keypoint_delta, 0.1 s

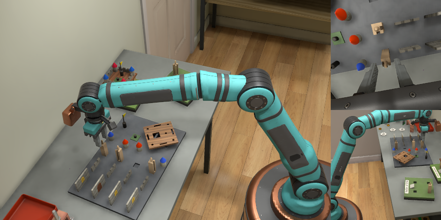R -294 1116 953, 0 100 0, -43 0 -90, 35. Camera 1214, -3 71 70, 100 4 0

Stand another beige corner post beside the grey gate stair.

R500526500
